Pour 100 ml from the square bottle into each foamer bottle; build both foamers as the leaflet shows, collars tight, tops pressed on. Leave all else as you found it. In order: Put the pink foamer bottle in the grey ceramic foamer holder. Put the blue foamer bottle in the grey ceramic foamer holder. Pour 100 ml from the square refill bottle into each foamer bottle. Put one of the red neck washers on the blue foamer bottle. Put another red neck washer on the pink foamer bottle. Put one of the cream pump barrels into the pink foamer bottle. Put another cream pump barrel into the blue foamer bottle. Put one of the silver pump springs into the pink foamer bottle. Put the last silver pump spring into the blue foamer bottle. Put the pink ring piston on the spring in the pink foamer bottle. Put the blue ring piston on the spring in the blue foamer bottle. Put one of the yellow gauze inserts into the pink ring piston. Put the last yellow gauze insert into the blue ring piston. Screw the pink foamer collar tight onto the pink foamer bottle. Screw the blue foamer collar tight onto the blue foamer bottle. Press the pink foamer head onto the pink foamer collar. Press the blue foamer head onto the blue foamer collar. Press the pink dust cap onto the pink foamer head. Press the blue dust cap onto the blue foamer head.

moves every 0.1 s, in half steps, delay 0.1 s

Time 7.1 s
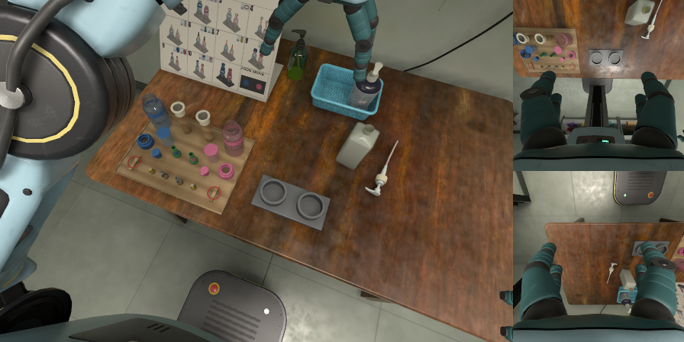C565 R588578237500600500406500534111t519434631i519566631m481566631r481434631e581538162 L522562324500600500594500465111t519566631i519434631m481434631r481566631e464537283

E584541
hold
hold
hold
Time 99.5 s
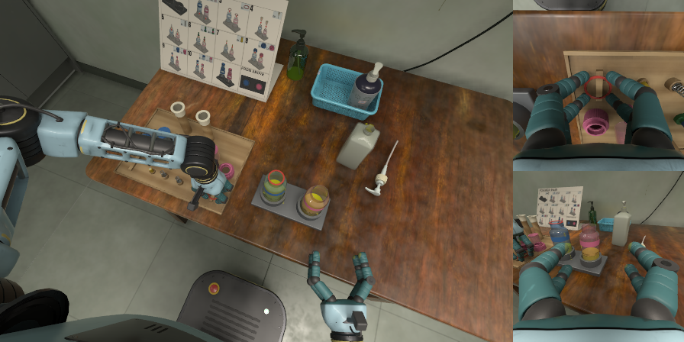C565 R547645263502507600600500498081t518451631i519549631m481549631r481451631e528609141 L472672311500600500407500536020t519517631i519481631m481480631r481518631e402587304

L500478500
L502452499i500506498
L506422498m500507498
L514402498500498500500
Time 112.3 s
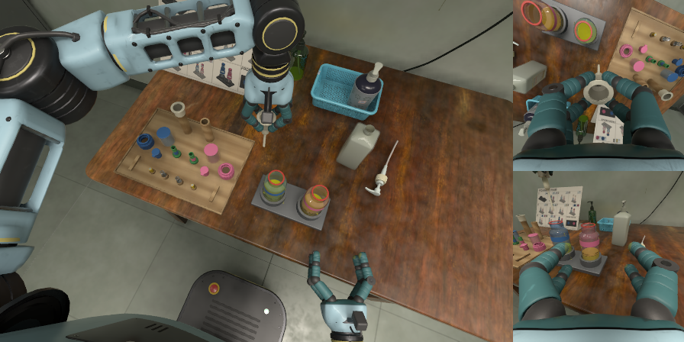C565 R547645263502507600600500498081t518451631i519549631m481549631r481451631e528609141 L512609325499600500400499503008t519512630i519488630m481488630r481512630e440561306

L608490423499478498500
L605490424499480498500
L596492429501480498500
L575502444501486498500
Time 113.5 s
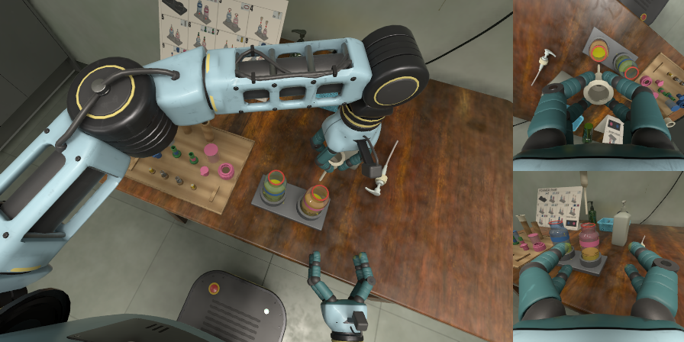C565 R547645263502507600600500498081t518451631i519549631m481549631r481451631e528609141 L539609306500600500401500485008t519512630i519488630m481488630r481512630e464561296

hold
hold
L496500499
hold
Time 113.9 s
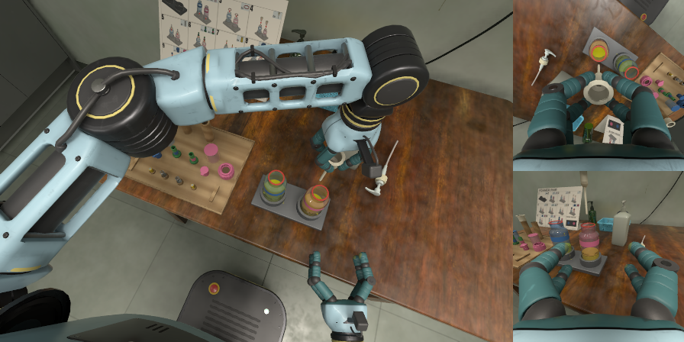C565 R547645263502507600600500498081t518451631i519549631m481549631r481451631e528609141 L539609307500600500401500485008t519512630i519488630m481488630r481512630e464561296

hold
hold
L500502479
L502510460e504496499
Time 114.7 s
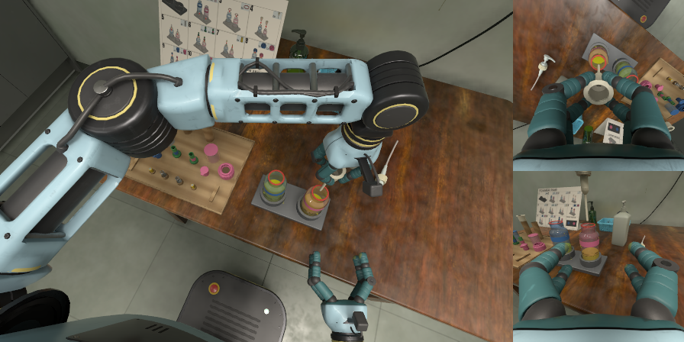C565 R547645263502507600600500498081t518451631i519549631m481549631r481451631e528609141 L540615301499600502401500485008t519512630i519488630m481488630r481512630e464563296

L497582497513500500500
L497578497511500501500
L497570497511500501500
L497556497509500502500
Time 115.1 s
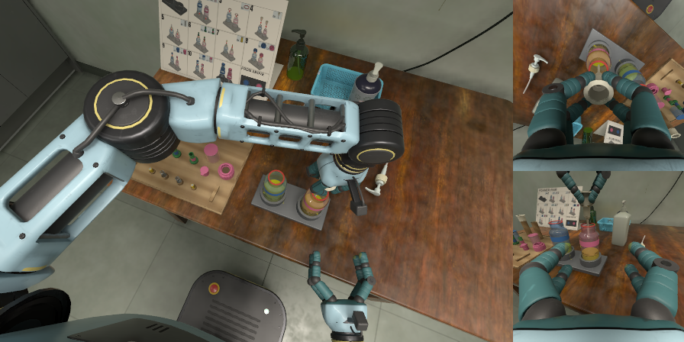C565 R547645263502507600600500498081t518451631i519549631m481549631r481451631e528609141 L540629301499600509401500485008t519512630i519488630m481488630r481512630e465569296

L497536497506500500500
hold
hold
hold
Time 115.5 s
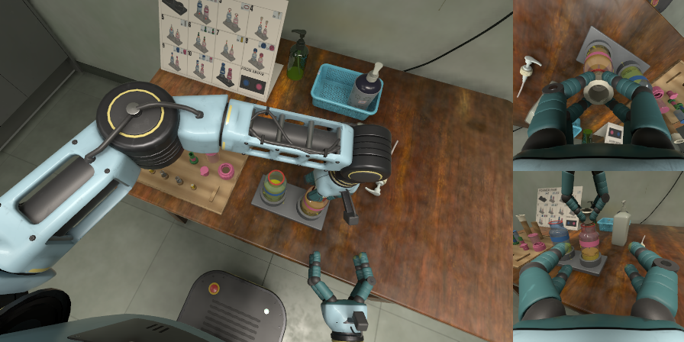C565 R547645263502507600600500498081t518451631i519549631m481549631r481451631e528609141 L540636300498599513401500485008t519512630i519488630m481488630r481512630e465571296

hold
L498500501
L498504501
L498508501
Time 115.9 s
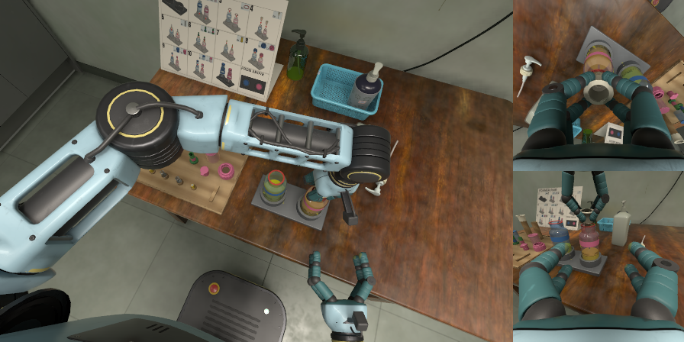C565 R547645263502507600600500498081t518451631i519549631m481549631r481451631e528609141 L540636300498599513401500485008t519512630i519488630m481488630r481512630e465571296

L498510499
hold
L497504497
L499502496
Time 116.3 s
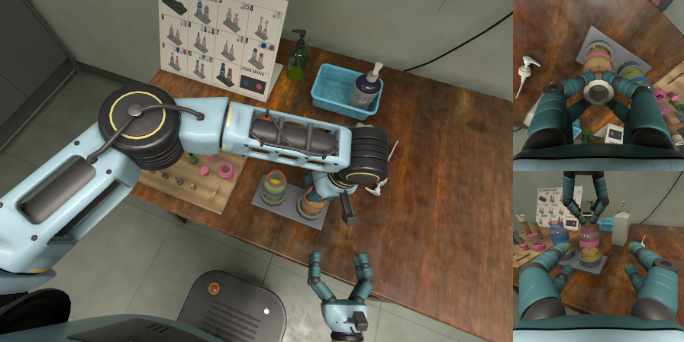C565 R547645263502507600600500498081t518451631i519549631m481549631r481451631e528609141 L540637300498599513401500485008t519512630i519488630m481488630r481512630e465572296

L499502496498500499500
L498502499493500498500
L496502501487500498500
L497504503482500497500
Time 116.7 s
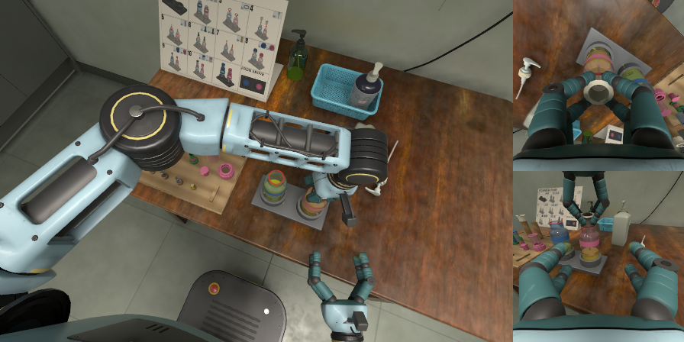C565 R547645263502507600600500498081t518451631i519549631m481549631r481451631e528609141 L540638300499600509401500485008t519512630i519488630m481488630r481512630e465573297

L497504505480500498500
L497504505484500496500
hold
hold
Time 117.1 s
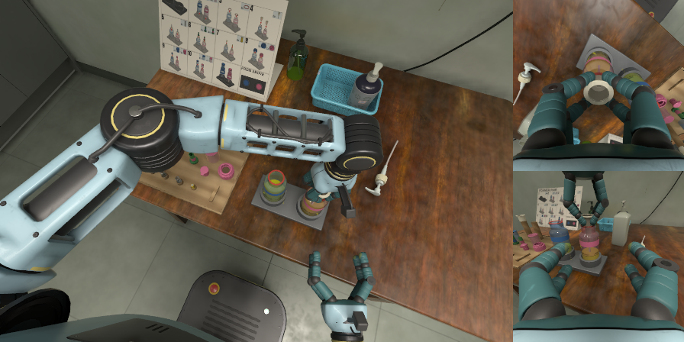C565 R547645263502507600600500498081t518451631i519549631m481549631r481451631e528609141 L540639301500600500401500485007t519512630i519488630m481488630r481512630e464575297

hold
Lt499498500i501505498m501504499r501496499
Lt500499500i500502500m500501500r500499500
L498500499498500501500t500501500i500499500m500499500r500501500
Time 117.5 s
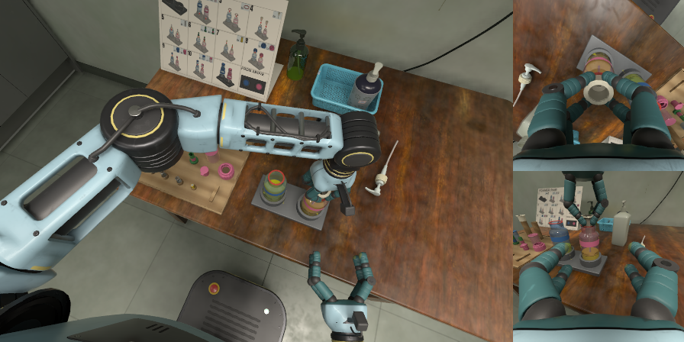C565 R547645263502507600600500498081t518451631i519549631m481549631r481451631e528609141 L540639301501600500401501485008t519512631i519488630m481488630r481512631e464575297

Lt500503500i500497500m500497500r500503500
Lt500505500i500495500m500495500r500505500
Lt500514500i500486500m500486500r500515500
Li500487500m500488500r500517500
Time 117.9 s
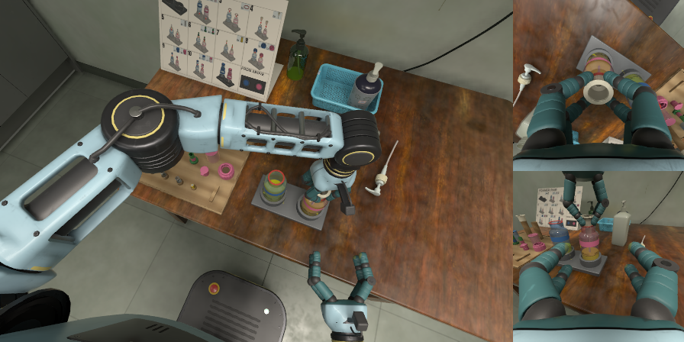C565 R547645263502507600600500498081t518451631i519549631m481549631r481451631e528609141 L540639301500600499401500485016t519516631i519484631m481484631r481515630e464575297

Lt500508500i500491500r500511500
Li500497500m500497500r500503500
hold
hold
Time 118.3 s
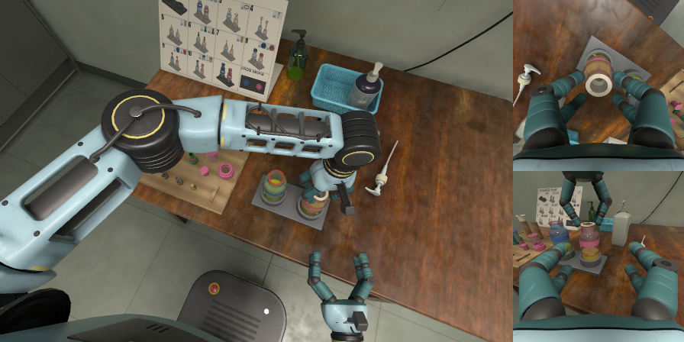C565 R547645263502507600600500498081t518451631i519549631m481549631r481451631e528609141 L540639301500600499401500485037t519526631i519473631m481474631r481528631e464575297

hold
L498500499
L498502499
hold
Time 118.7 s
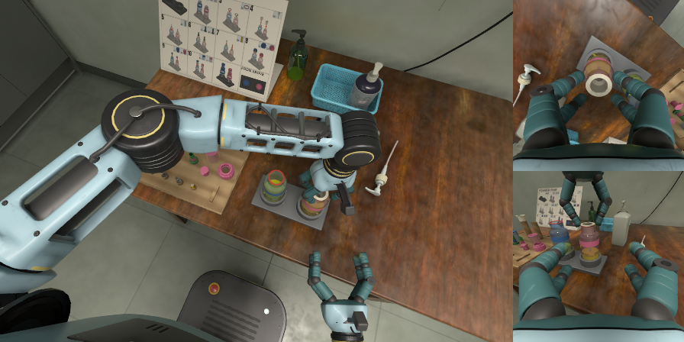C565 R547645263502507600600500498081t518451631i519549631m481549631r481451631e528609141 L540639301500600499401500485037t519527631i519473631m481474631r481527631e464575297

L498504499
L498504499
L498506499
L498506499
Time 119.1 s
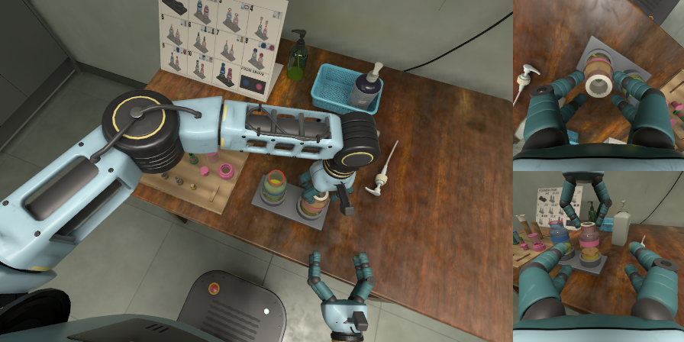C565 R547645263502507600600500498081t518451631i519549631m481549631r481451631e528609141 L540640301500600499401500485037t519527631i519473631m481474631r481527631e464576297

hold
L498496499
L494474502e495482504
L485454507m500499500e490470509
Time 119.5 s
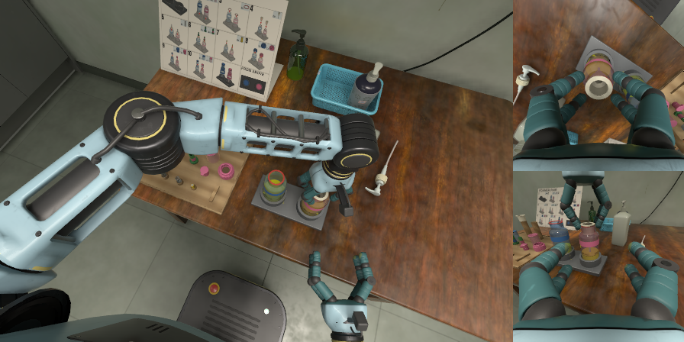C565 R547645263502507600600500498081t518451631i519549631m481549631r481451631e528609141 L540640301500600499401500485037t519527631i519473631m481474631r481527631e464575297

L458448527502506499500e458464525
L429458547500512500500t499501500i500499500r500501500
L403472565500516500500
L390482573500516500500m500499500
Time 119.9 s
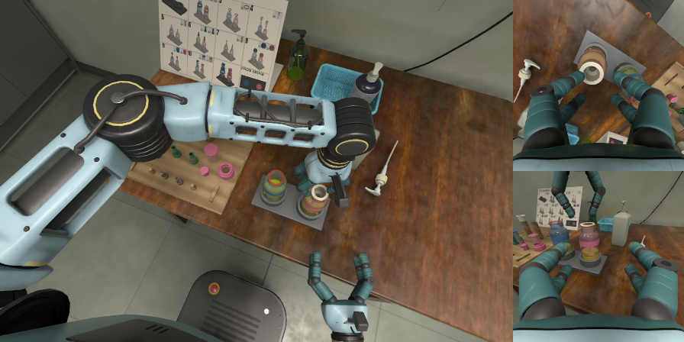C565 R547645263502507600600500498081t518451631i519549631m481549631r481451631e528609141 L533633306501600500401501489037t519527631i519473631m481473631r481527631e454570303

L383492577501518502500
L383496577501518502500t500501500i500499500e398492529
L383496577499518502500
L383494577499518502500t500501500i500499500m500499500r500501500
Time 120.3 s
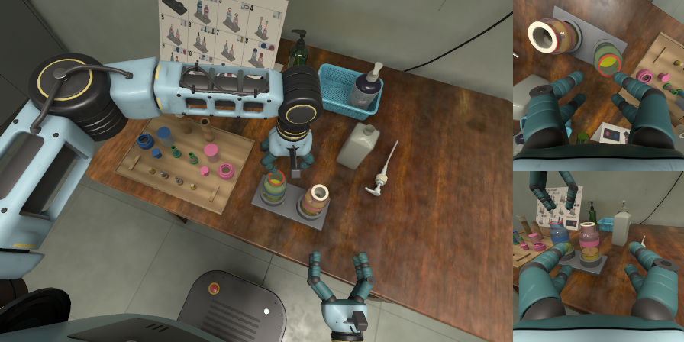C565 R547645263502507600600500498081t518451631i519549631m481549631r481451631e528609141 L514631319501600500400501499039t518528631i519472631m481472631r481528631e435569308

L383494575499518502500i500499500
L383496575501518502500t500501500i500499500m500498500r500502500
L385496577501518502500e415496496
L385496577501518502500t500501500i500499500e418496491
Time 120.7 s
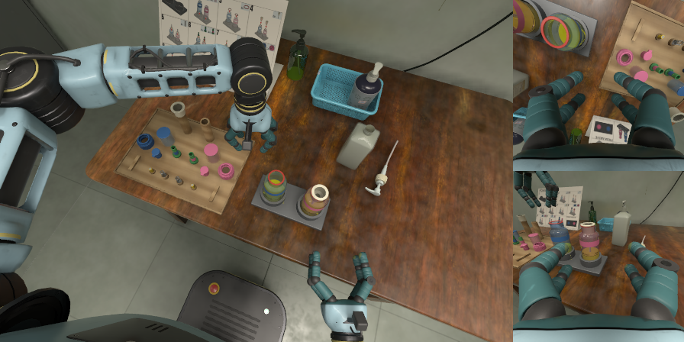C565 R547645263502507600600500498081t518451631i519549631m481549631r481451631e528609141 L494630332501600499400501510041t518529631i519471631m481471631r481529631e419570309

L385494577501518502500i500499500e426498489
L385494577501518502500t500501500e433498487
L387494576501518502500i500499500
L387494576501516502500t500501500i500498500m500499500r500501500
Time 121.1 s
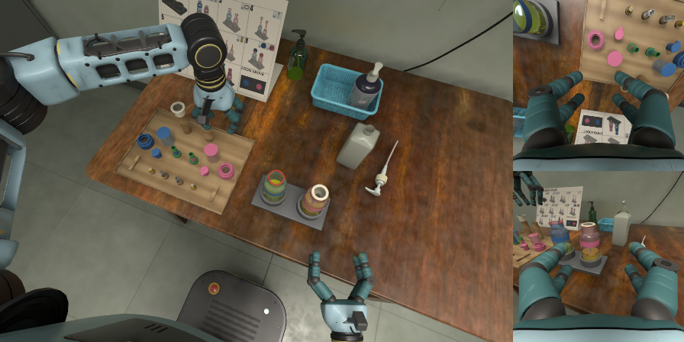C565 R547645263502507600600500498081t518451631i519549631m481549631r481451631e528609141 L474630345501600499402501521042t518530631i519471631m481471631r481529631e407569307

L387494574501516502500
L389498574502516501500t500501500m500498500r500502500
L398506569502516501500
L411518558502514501500
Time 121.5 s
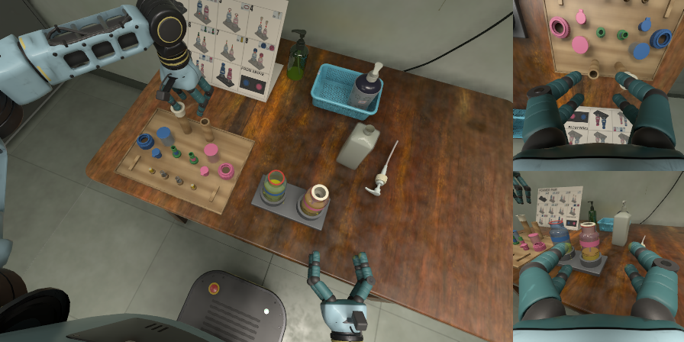C565 R547645263502507600600500498081t518451631i519549631m481549631r481451631e528609141 L455629358500600499405501530045t518530631i519469631m481470631r481530631e400571305

L439532539501510502500e493512498
L467542521e500512500
L490534507e502508499
Le500504500
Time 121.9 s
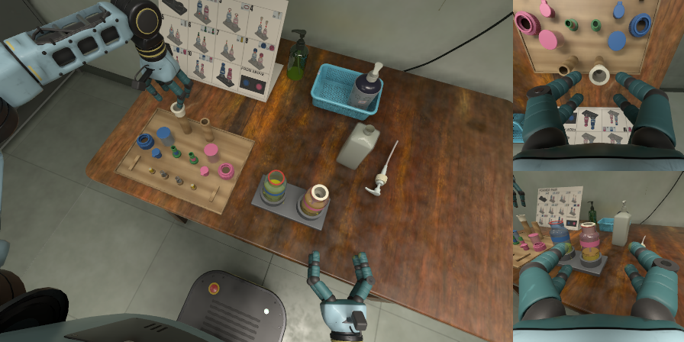C565 R546645263502507600600500498081t518451631i519549631m481549631r481451631e528609141 L445635365500600499407500536045t518531631i519469631m481469631r481531631e399573305

hold
hold
hold
hold
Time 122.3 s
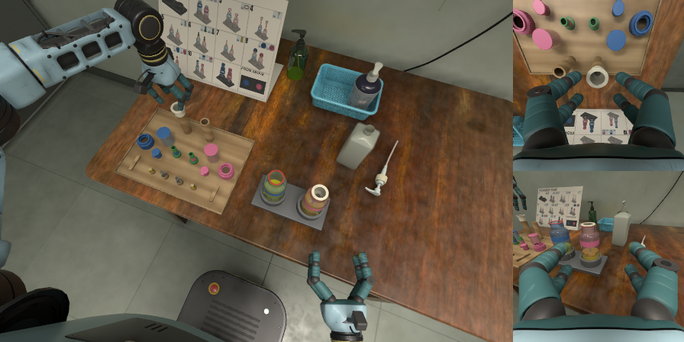C565 R547645263502507600600500498081t518451631i519549631m481549631r481451631e528609141 L445636365500600500407500536045t518531631i519469631m481469631r481531631e399573305

hold
hold
hold
L503498497
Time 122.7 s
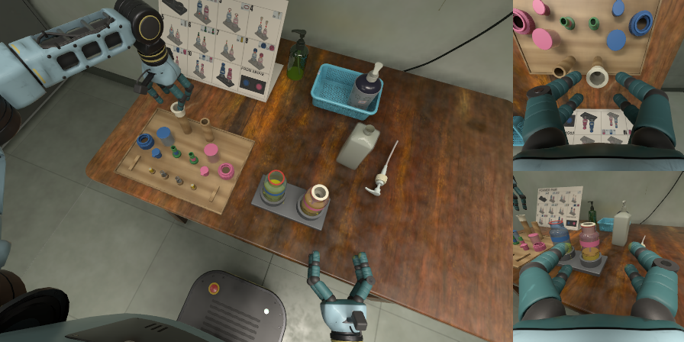C565 R547645263502507600600500498081t518451631i519549631m481549631r481451631e528609141 L445636365500600500407500535045t518531631i519469631m481469631r481531631e399573305

L505498496
hold
hold
hold
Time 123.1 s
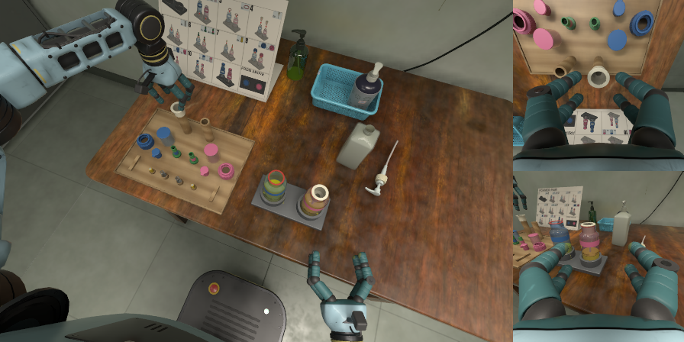C565 R547645263502507600600500498081t518451631i519549631m481549631r481451631e528609141 L445636365500600500407500535045t518531631i519469631m481469631r481531631e399573305

L499514498
L499528498t500497500i500506500m500505500r500495500
L501540498i500503500m500503500r500497500
L501542498i500504500m500504500r500496500
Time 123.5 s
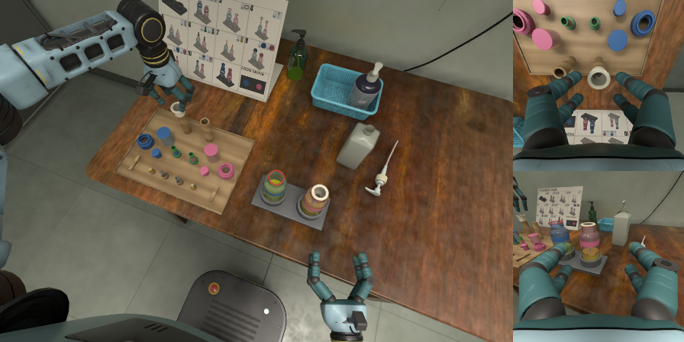C565 R547645263502507600600500498081t518451631i519549631m481549631r481451631e528609141 L445639365500600499406500535042t518529631i519471631m481471631r481529631e400575305

L501542498t500498500i500501500
L501538498502500499500t500497500i500505499m500505500r500495500
L501526498t500501500i500501500m500500501r500500501
Lt500497499i500506499m500505499r500495499
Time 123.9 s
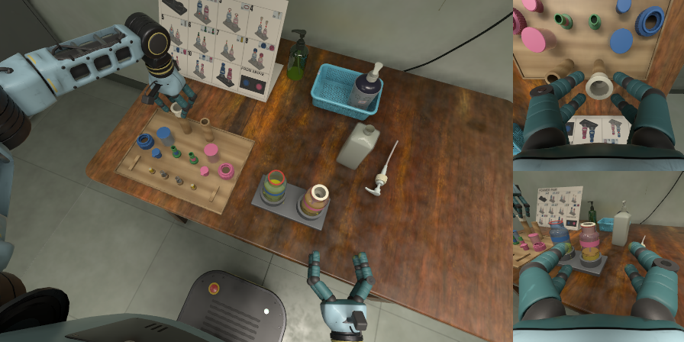C565 R547645263502507600600500498081t518451631i519549631m481549631r481451631e528609141 L446646365500600500406500535035t518526631i519475631m481474631r481526631e400577305

Lt500500501i500498500m500499500r500501500
Lt500495501i500504501m500506500r500494500
L499498498t500489501i500510501m500511501r500489501
Lt500488500
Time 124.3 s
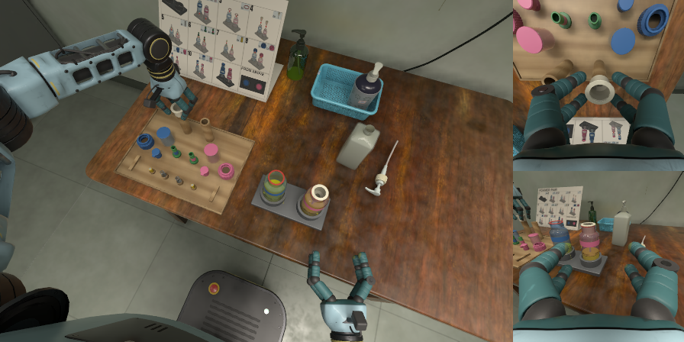C565 R547645263502507600600500498081t518451631i519549631m481549631r481451631e528609141 L446647365500600500407500535031t518524631i519477631m481477631r481523631e400578305

Lt500495500i500503500m500503500r500497500
Lt500495498i500508497m500507497r500493497
Lt500496500i500505500m500504500r500496500
Lt500497499i500505499m500505499r500495499
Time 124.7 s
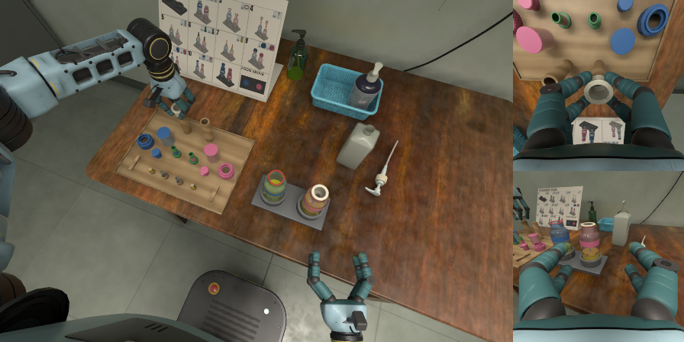C565 R547645263502507600600500498081t518451631i519549631m481549631r481451631e528609141 L446647365500600500406500535012t518514631i519486630m481486630r481514630e400578305

Lt500495499i500506498m500508498r500492498
L501494498t500495498i500507497m500508497r500492497
L501474498
L501448498
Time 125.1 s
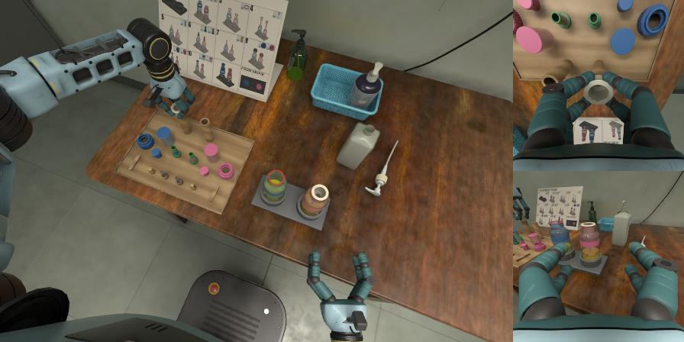C565 R547645263502507600600500498081t518451631i519549631m481549631r481451631e528609141 L446647365500600500406500535008t518512631i519488630m481488631r481512631e400577305

Re502500499 L499412498e493464498
L499388498e495452497
L499370498
L506368494
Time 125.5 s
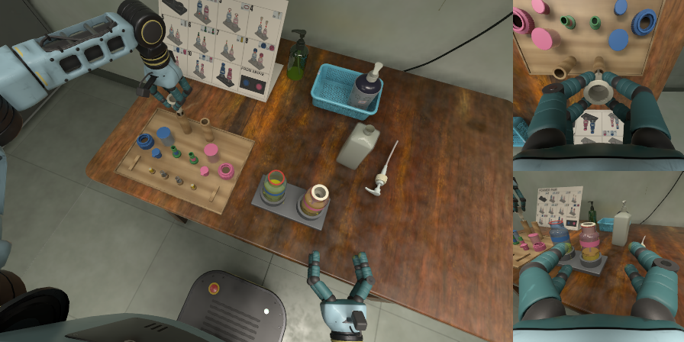C565 R546645263502507600600500498081t518451631i519549631m481549631r481451631e528609141 L446633365500600500406500535008t518512631i519488630m481488631r481512631e399570304

L532386476498494501500
L561412454498486501500
L588444433498480501500
L604466422500476500500e530478508
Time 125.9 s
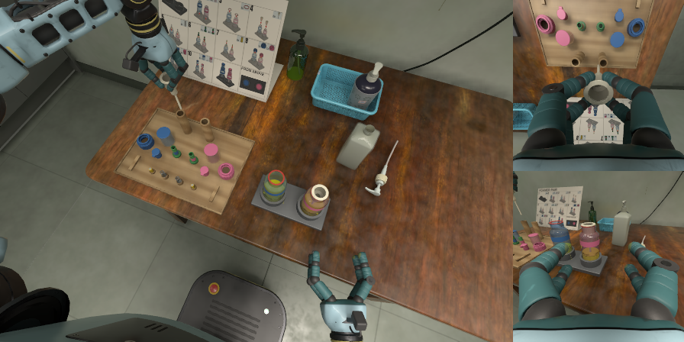C565 R546645263502507600600500498081t518451631i519549631m481549631r481451631e528609141 L452614360500600500405500531008t518512631i519488630m481488631r481512631e400565304

L612482416500476500500
L614488413500476500500
L614488413498476501500
L614488415498474499500
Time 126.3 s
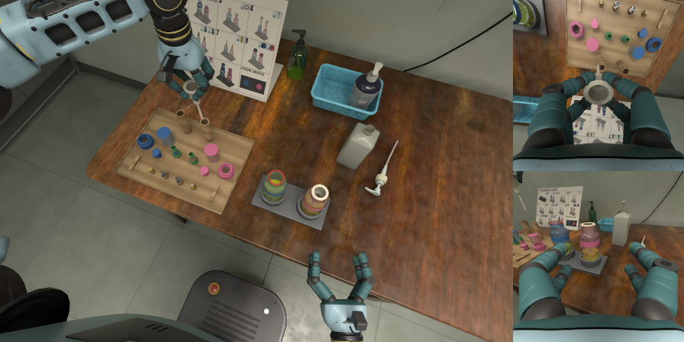C565 R547645263502507600600500498081t518451631i519549631m481549631r481451631e528609141 L470611347500600501402499518008t518512631i519488630m481488631r481512631e407562306

L614488415498474499500e570484510
L612488416499474498500e575478506
L612488414499476498500
L612488414499476498500
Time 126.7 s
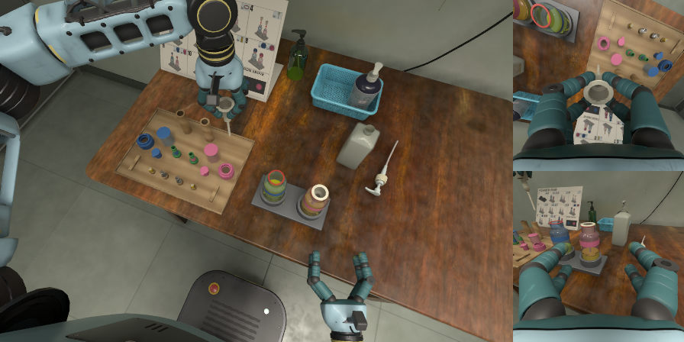C565 R547645263502507600600500498081t518451631i519549631m481549631r481451631e528609141 L490609333499600500400499502008t518512631i519488630m481488631r481512631e420559308

L609488417499476498500
L602490423499476498500
L578502441499482498500
L554514458499488498500
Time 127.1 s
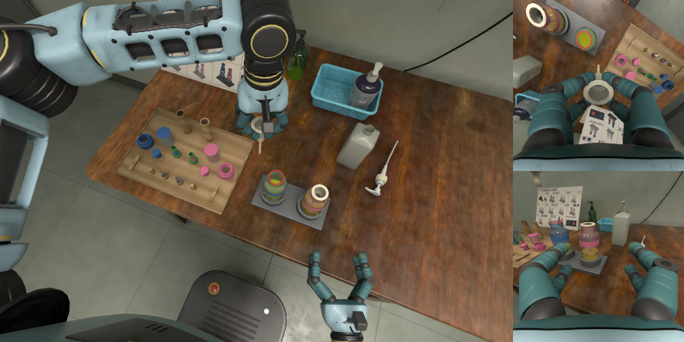C565 R547645263502507600600500498081t518451631i519549631m481549631r481451631e528609141 L508607320499600500401499488008t518512631i519488630m481488631r481512631e435558307

L527516477
hold
hold
hold
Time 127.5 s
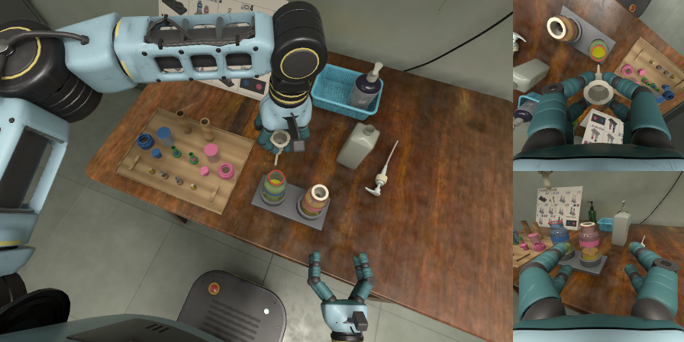C565 R547645263502507600600500498081t518451631i519549631m481549631r481451631e528609141 L513609316500600500401500484008t518512631i519488630m481488631r481512631e438559306

hold
hold
hold
hold
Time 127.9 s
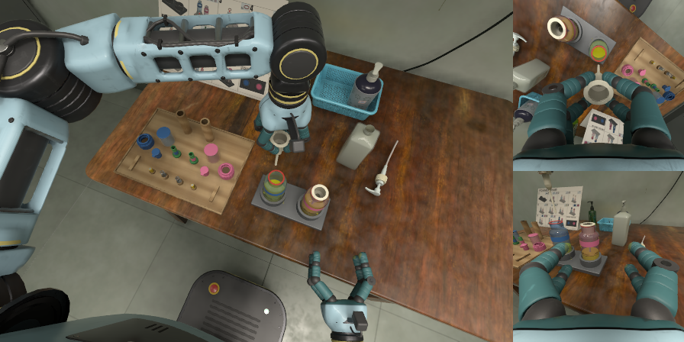C565 R547645263502507600600500498081t518451631i519549631m481549631r481451631e528609141 L513609316500600500401500485008t518512631i519488630m481488631r481512631e438559306

hold
L496500499
hold
hold
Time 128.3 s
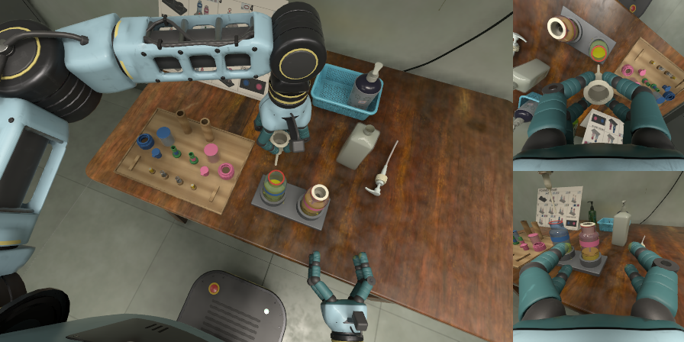C565 R547645263502507600600500498081t518451631i519549631m481549631r481451631e528609141 L513609316500600500401500485008t518512631i519488630m481488631r481512631e437559307

hold
hold
L501502477e501492498
L502508460
